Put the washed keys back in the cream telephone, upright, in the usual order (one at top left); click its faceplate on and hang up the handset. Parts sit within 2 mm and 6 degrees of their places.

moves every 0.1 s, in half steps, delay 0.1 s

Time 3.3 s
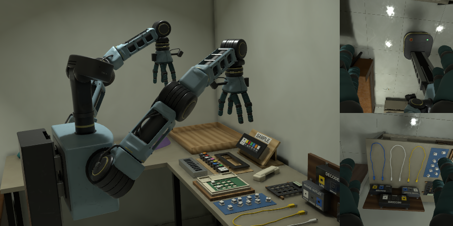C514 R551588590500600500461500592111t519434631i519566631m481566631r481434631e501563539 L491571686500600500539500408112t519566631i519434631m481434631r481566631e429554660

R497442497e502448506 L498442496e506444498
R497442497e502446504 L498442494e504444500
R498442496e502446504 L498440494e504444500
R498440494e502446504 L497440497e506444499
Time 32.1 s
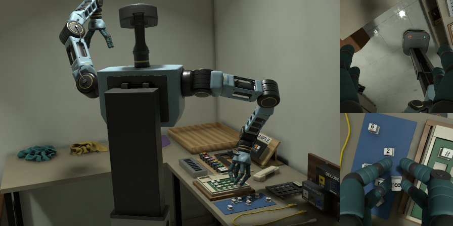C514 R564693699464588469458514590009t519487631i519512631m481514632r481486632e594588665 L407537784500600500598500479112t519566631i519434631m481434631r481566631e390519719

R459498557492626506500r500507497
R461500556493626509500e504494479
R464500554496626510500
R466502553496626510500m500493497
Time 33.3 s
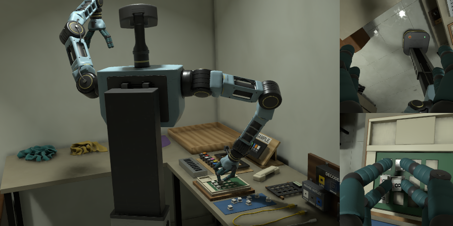C514 R551697721460581544590525535009t519487631i519512631m481514631r481487631e595588661 L407538784500600500598500479112t519566631i519434631m481434631r481566631e391519719

hold
hold
Rr500509497
Rm500491497
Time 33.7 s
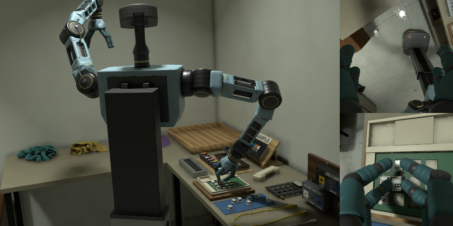C514 R551697721461581544590525535009t519487631i519512631m481514631r481487631e595588661 L407537784500600500598500479112t519566631i519434631m481434631r481566631e391519719

hold
R497498499
hold
hold
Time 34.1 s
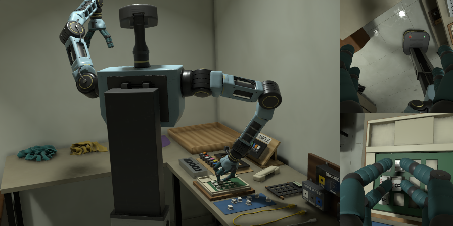C514 R550696721461581544590525535009t519487631i519512631m481513631r481487631e595588661 L407538784500600500598500479112t519566631i519434631m481434631r481566631e391519719

Rm500490497r500510497
hold
hold
R499508498500504500500
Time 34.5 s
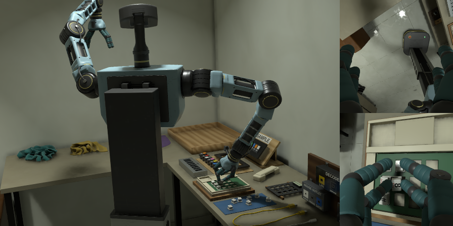C514 R550696721461581544590525535009t519487631i519512631m481513632r481487632e595588661 L407537784500600500598500479112t519566631i519434631m481434631r481566631e391519719

R499514498498506501500m500490496
R501518497
R501514497
R501508497
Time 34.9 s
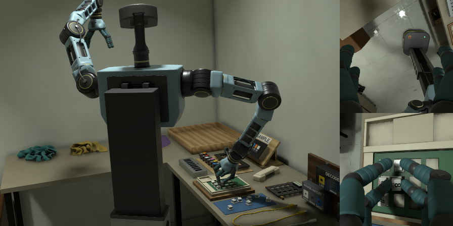C514 R551699721461581544591526532009t519487631i519512631m481513632r481487632e594590661 L407538784500600500598500479112t519566631i519434631m481434631r481566631e391519719

R502504499r500511496
R504500498m500489496
R503500497t500494500i500506500m500495496r500505496
R503500497m500497496r500504496
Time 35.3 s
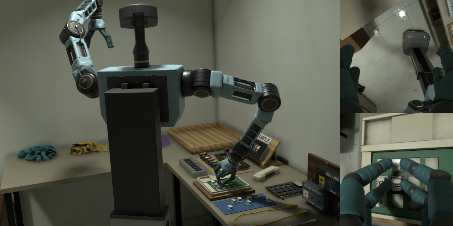C514 R551699721461581544591526532010t519486631i519513631m481513631r481487631e594591660 L407537784500600500598500479112t519566631i519434631m481434631r481566631e391519719

Rm500498496r500503496
Rr500502497
Rm500499499r500501499
hold
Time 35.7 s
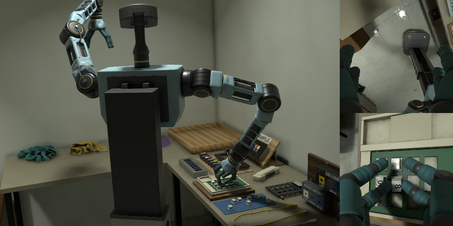C514 R551700721461581544591526532020t519481631i519518631m481514629r481486629e594591660 L407538784500600500598500479112t519566631i519434631m481434631r481566631e391519719

Rm500500501r500500501
Rm500501501r500499501
Rm500501501
Rm500502501r500498501
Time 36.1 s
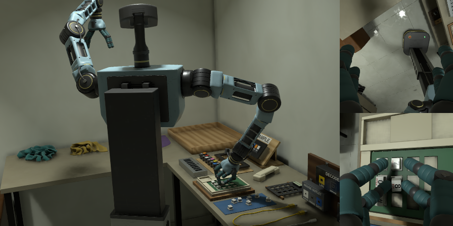C514 R551700721461581544591526532020t519481631i519518631m481515630r481485630e594591660 L407537784500600500598500479112t519566631i519434631m481434631r481566631e391519719

Rm500503501r500497501
hold
Rm500503501
R499492498500498500500m500504501
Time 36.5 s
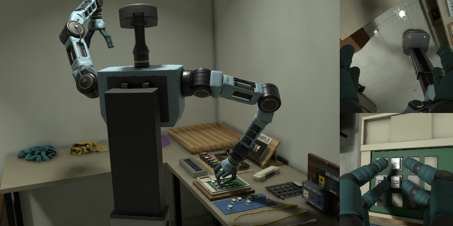C514 R551700721461581544591526532020t519481631i519518631m481516630r481482631e594591660 L407537784500600500598500479112t519566631i519434631m481434631r481566631e391519719

R500478496500494500500
R502468488499476498500m500503501
R506468478499450494500m500500501
R510474467499422492500m500499500
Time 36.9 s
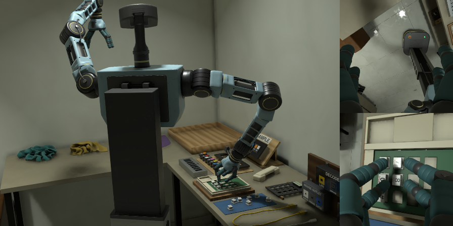C514 R552696719458582539587525542020t519481631i519518631m481520631r481482631e595589657 L407538784500600500598500479112t519566631i519434631m481434631r481566631e391519719

R514482457501400491500e501494502
R516486452501388491500
R518490446502382490500
R520494444504380490500
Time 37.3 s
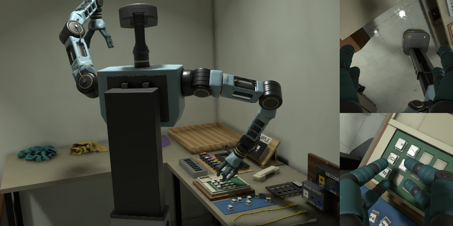C514 R554693712447584512551520584021t519481631i519518631m481519631r481482631e595588658 L407537784500600500598500479112t519566631i519434631m481434631r481566631e390519719

R522498440504380490500
R524498438507380491500
R527500436508380492500
R528500438508380494500
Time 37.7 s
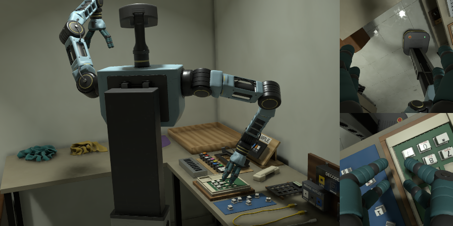C514 R557693702453587485497516599021t519481631i519518631m481518631r481482631e595589660 L407538784500600500598500479112t519566631i519434631m481434631r481566631e390519719

R530500437509380496500e499498518
R532500438510380498500
R534500438511378500500
R537500439510378502500
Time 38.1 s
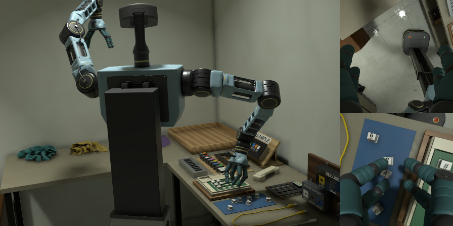C514 R564693691475589463430510571021t519481631i519518631m481518631r481482631e595588662 L407538784500600500598500479112t519566631i519434631m481434631r481566631e390519719

R540502440510380502500
R540504442509380505500
R542508445508380508500
R541514448506384508500
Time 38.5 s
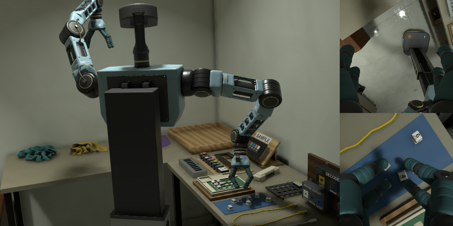C514 R571694681500591459401505511021t519481631i519518631m481518631r481482631e595587659 L407537784500600500598500479112t519566631i519434631m481434631r481566631e390519719

R538522456504392509500
R532528463503410507500
R521534474502434506500
R513532484501460502500
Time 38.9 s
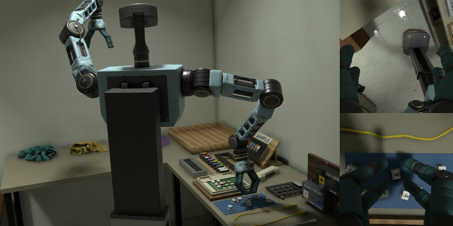C514 R577698675516593466409501459021t519481631i519518631m481518631r481482631e595587656 L407537784500600500598500479112t519566631i519434631m481434631r481566631e390519719

Re498508516
hold
hold
R499500498500500500500
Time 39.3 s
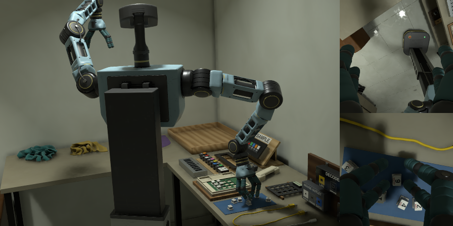C514 R578701674519593467413500451021t519481631i519518631m481518631r481482631e595588658 L407538784500600500598500479112t519566631i519434631m481434631r481566631e390519719

hold
hold
R497512499
R497524499501500502500
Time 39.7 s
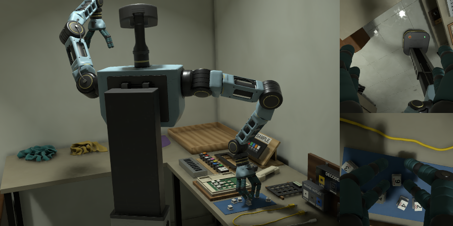C514 R578702674519593467413500451021t519481631i519518631m481518631r481482631e595588658 L407537784500600500598500479112t519566631i519434631m481434631r481566631e390519719

R497534499
R499536498t500505500i500495500m500495500r500504500
R499526498
R499514498t500505500i500495500m500495500r500505500
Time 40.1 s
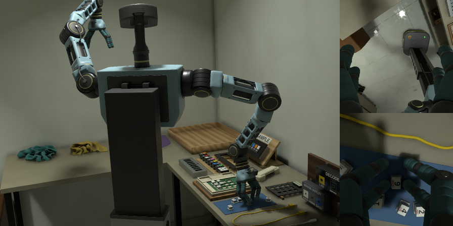C514 R578707674518593467413500451014t519485631i519515631m481516631r481484631e594591661 L407538784500600500598500479112t519566631i519434631m481434631r481566631e390519719

Rt500502499i500496499m500496499r500503499
Rt500504498i500492497m500492497r500508497
Rt500507497i500488495m500488495r500512495
Rm500488495r500512495
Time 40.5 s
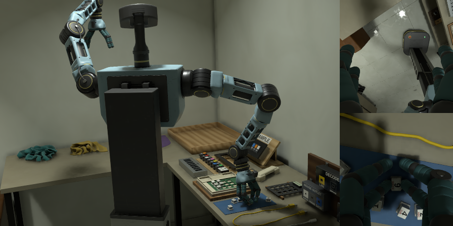C514 R578708674518593467413500451005t519488630i519510630m481513631r481486631e594592661 L407537784500600500598500479112t519566631i519434631m481434631r481566631e390519719

hold
R499496498
R499482498t500496501i500505502m500497499r500503499
R497466499500504500500
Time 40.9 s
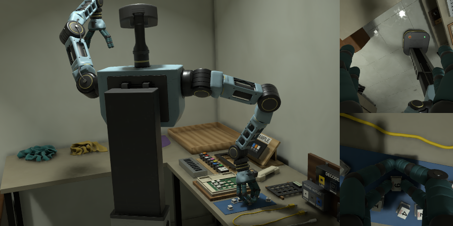C514 R578707674518593467413500451000t519491629i519505628m481513631r481486630e594591661 L407538784500600500598500479112t519566631i519434631m481434631r481566631e390519719

R490444507501524497500
R482432514499548494500t500502500i500498499m500492497r500508497
R472436525497578493500t500505498i500493496m500488495r500512495
R464452533494600492500
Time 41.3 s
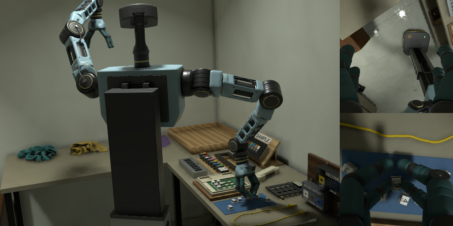C514 R576699675514593465406501465002t519489629i519508629m481513631r481486630e595588658 L407537784500600500598500479112t519566631i519434631m481434631r481566631e390519719

R460468539494614492500t500503499i500495498
R458480544492620492500t500499501i500501501m500493498r500507498
R459488546491622493500t500496502i500505502m500497499r500503499
R459492548490620496500
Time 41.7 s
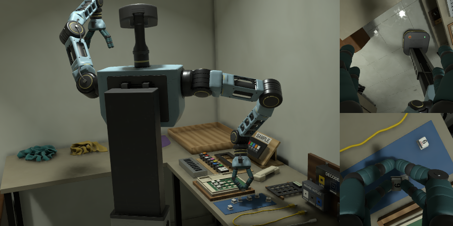C514 R569694683491591459406507535000t519490629i519506628m481513631r481486630e595587659 L407538784500600500598500479112t519566631i519434631m481434631r481566631e390519719

R462496549488620497500t500501500i500499500m500492497r500508497e498504516
R463496551488620498500t500505498i500494497m500488495r500512495
R468498553487620501500i500493497
R470498552488620503500
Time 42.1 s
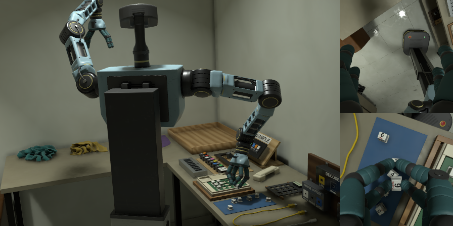C514 R562693691467588467449512585000t519492629i519505627m481513630r481487630e595587660 L407537784500600500598500479112t519566631i519434631m481434631r481566631e390519719

R474498552489620505500t500499500i500500501m500492497r500507497
R476498551492622506500t500496501i500505502m500497499r500503499
R477500549492622508500
R479500548495622509500t500501500i500499500m500492497r500508498
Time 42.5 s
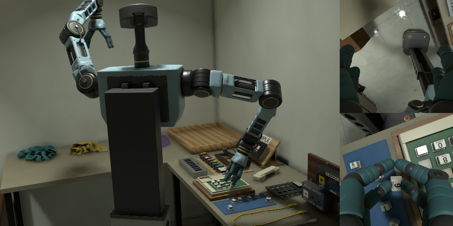C514 R557693701450586491513518598002t519489629i519508629m481514631r481486630e595587657 L407537784500600500598500479112t519566631i519434631m481434631r481566631e390519719

R482502545496620510500t500505498i500494497m500488495r500512495
R482504545498620512500
R484506539500614511500t500503499
R486510534502604510500t500499500i500501500m500492497r500507497
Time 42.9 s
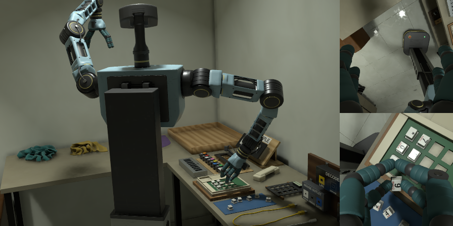C514 R554694709449583524569523568000t519492628i519505627m481513630r481487630e595586653 L407537784500600500598500479112t519566631i519434631m481434631r481566631e390519719

R490514524503582507500t500496502i500505502m500497499r500503499
R491516515502560506500
R494512507502534504500t500501500i500499500m500492497r500508497
Rt500505498i500493497m500488495r500512495
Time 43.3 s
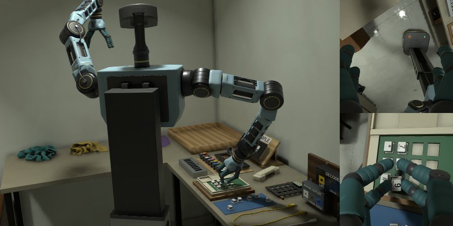C514 R553696713459581543589526537003t519489630i519508629m481514631r481486630e595588652 L407537784500600500598500479112t519566631i519434631m481434631r481566631e391519719

R497502499502506499500i500493497r500512496
hold
Rt500499500i500501500m500492497r500507497
Rt500496501i500505502m500497499r500503499
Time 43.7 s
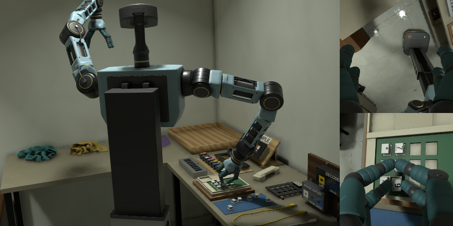C514 R553696714461581544590525534000t519492629i519505628m481513630r481487630e595588652 L407538784500600500598500479112t519566631i519434631m481434631r481566631e391519719

hold
R500502500t500501500i500499500m500492497r500508497
R498510501t500505498i500493497m500488495r500512495
R500516500i500493497
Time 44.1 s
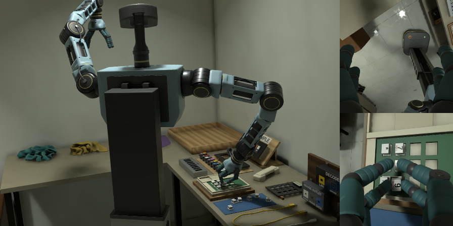C514 R553697714461581544590525534001t519490629i519508629m481513630r481486630e595588652 L407537784500600500598500479112t519566631i519434631m481434631r481566631e391519719

R499518498501500502500t500503499
R501512497t500499500i500501500m500492497r500507497
Rt500496502i500505502m500497499r500503499
R501502497500500500500
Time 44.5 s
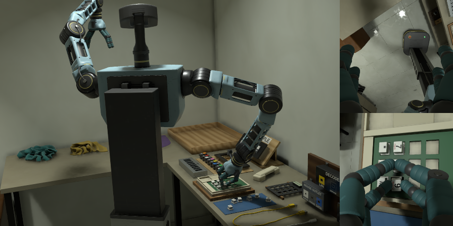C514 R553699714460580544590526534000t519490629i519506628m481513630r481486630e594591651 L407537784500600500598500479112t519566631i519434631m481434631r481566631e391519719

R503500497t500501500i500499500m500492497r500508497
Rt500501500i500499500m500493498r500507498
Rt500498500i500503500m500498499r500502499
Rt500493501i500509502m500503500r500497500
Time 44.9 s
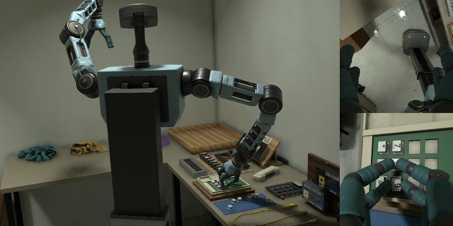C514 R554699714460580544590526534001t519490629i519507629m481513630r481486630e594591651 L407538784500600500598500479112t519566631i519434631m481434631r481566631e391519719

Rt500492502i500511503m500505501r500495501
Rt500494501i500508502m500505501
hold
hold
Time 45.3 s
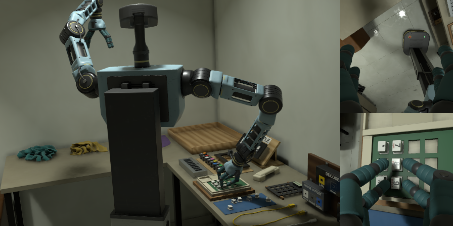C514 R554699714460580544590526534018t519482631i519517631m481518631r481482631e594591651 L407537784500600500598500479112t519566631i519434631m481434631r481566631e391519719

Rm500501500
hold
hold
R500486496500496500500
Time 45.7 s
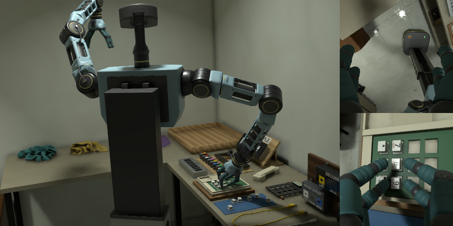C514 R554699714460580544590526534020t519481631i519518631m481519631r481481631e594591651 L407538784500600500598500479112t519566631i519434631m481434631r481566631e391519719

R502472495499490498500
R511468491500466496500e509468505
R523472488499440492500e507474512
R532480482500414489500
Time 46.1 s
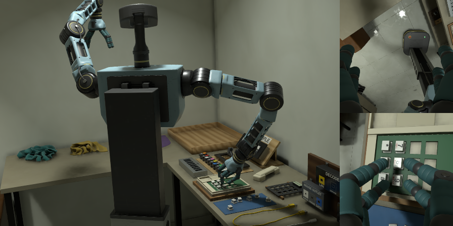C514 R555696713457581540587525543020t519481631i519518631m481519631r481481631e595588651 L407537784500600500598500479112t519566631i519434631m481434631r481566631e391519719

R540486476499398487500
R542490471500390485500
R545494468503386486500
R546496465507384486500
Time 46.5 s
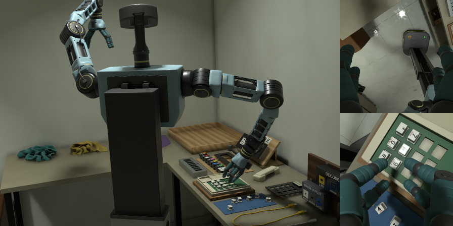C514 R560694709448585513552519583020t519481631i519518631m481519631r481481631e595587654 L408538784500600500598500479112t519566631i519434631m481434631r481566631e391519719

R548498464508384488500
R548500464511384489500
R550500464511384491500e497504529
R553502462512384493500
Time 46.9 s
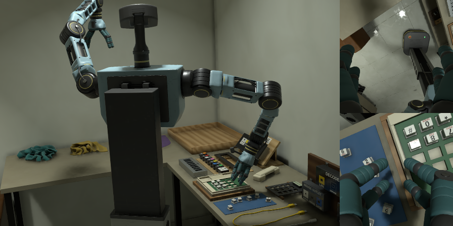C514 R568694702455588486493512599020t519481631i519518631m481519631r481481631e595588658 L407537784500600500598500479112t519566631i519434631m481434631r481566631e391519719

R555502461513384495500
R558506462514384498500
R559510464513386501500
R558518467512392503500
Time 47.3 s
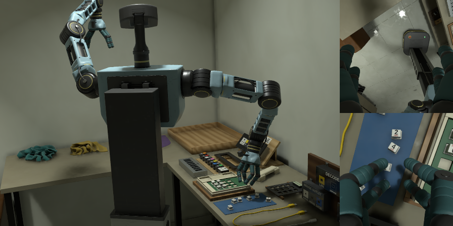C514 R578694696472591469435506575020t519481631i519518631m481519631r481481631e595588660 L407538784500600500598500479112t519566631i519434631m481434631r481566631e391519719

R552526469510402504500
R540534476508426503500
R526536485505450502500
R514526492503472501500
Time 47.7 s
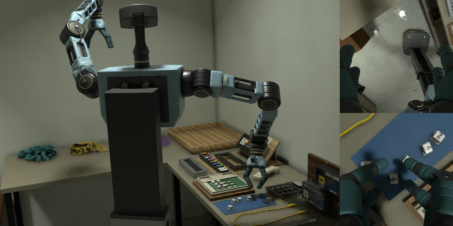C514 R587700691488592464405500531020t519481631i519518631m481519631r481481631e594590661 L407537784500600500598500479112t519566631i519434631m481434631r481566631e391519719

hold
R501504497502496499500
hold
hold
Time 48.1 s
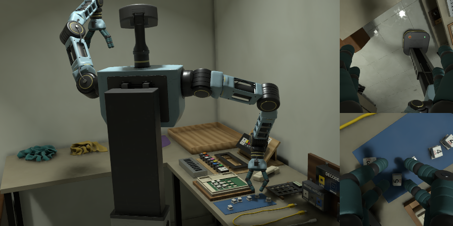C514 R588701691490593464403500526020t519481631i519518631m481519631r481481631e594591662 L407537784500600500598500479112t519566631i519434631m481434631r481566631e391519719

hold
R496512500
R496524500
R496534500
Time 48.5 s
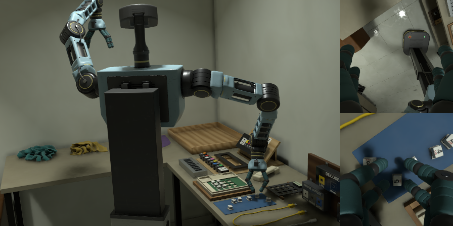C514 R588702691490593464403500526020t519481631i519518631m481519631r481481631e594591662 L407537784500600500598500479112t519566631i519434631m481434631r481566631e391519719

R496536500t500505500i500495500m500495500r500505500
R497526499
Rt500505500i500495500m500495500r500505500
Ri500496499m500496499r500504499
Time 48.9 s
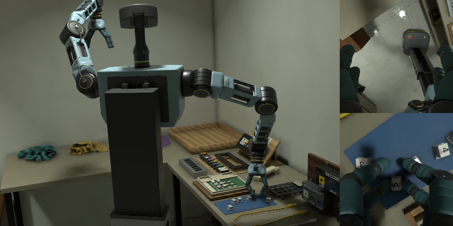C514 R587708691490593464403500526012t519486631i519514631m481515631r481485631e592595665 L407537784500600500598500479112t519566631i519434631m481434631r481566631e391519719

Rt500505498i500492497m500491497r500508497
Rt500507497i500488495m500487495r500513495
Rm500487495r500513495
Rm500488495
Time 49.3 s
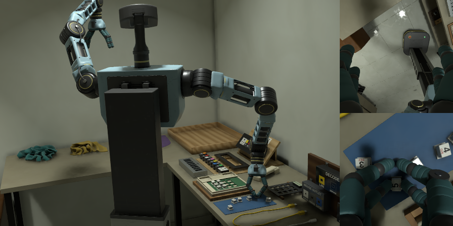C514 R587708691490593464403500526000t519492629i519505628m481513631r481487631e592595665 L407537784500600500598500479112t519566631i519434631m481434631r481566631e391519719

R497496499t500496502i500508503m500499500r500501500
R497484499
R496468500i500507503
R490440507499496503500r500502500
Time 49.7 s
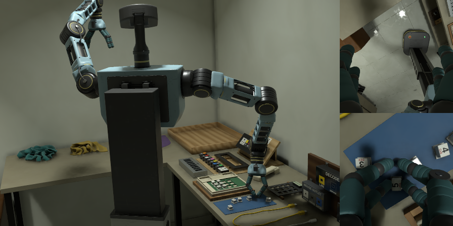C514 R587706691490593464403500526007t519488631i519511630m481514631r481486631e593594664 L407537784500600500598500479112t519566631i519434631m481434631r481566631e391519719

R476422519496488506500m500497500e512462493
R450426545493472514500
R424444572488458523500m500496499r500503499
R404468591483446527500r500504499
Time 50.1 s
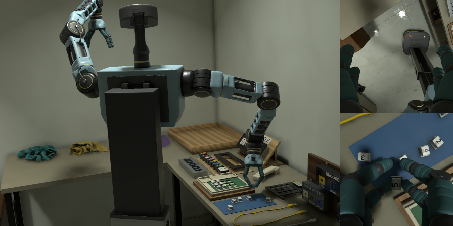C514 R581695697489591460401495514008t519488631i519512631m481514632r481485632e594590665 L408537784500600500598500479112t519566631i519434631m481434631r481566631e391519719

R396484599479442528500
R397498596478444525500
R406506586479450522500m500496498r500505498
R427514564485462515500
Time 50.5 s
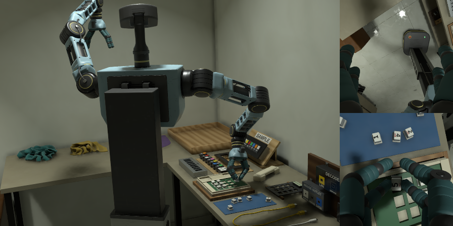C514 R565694713491584446403480485008t519488631i519512631m481514632r481486632e584599684 L407538784500600500598500479112t519566631i519434631m481434631r481566631e390519719

R452520540489474509500
R474516520m500495498r500505498
Rr500505498
hold
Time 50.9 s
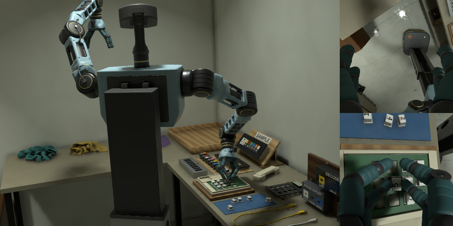C514 R559696718494581441406475475008t519488631i519512631m481514631r481486631e577603692 L407538784500600500598500479112t519566631i519434631m481434631r481566631e390519719

Rm500494498r500506498
R501500497
hold
hold
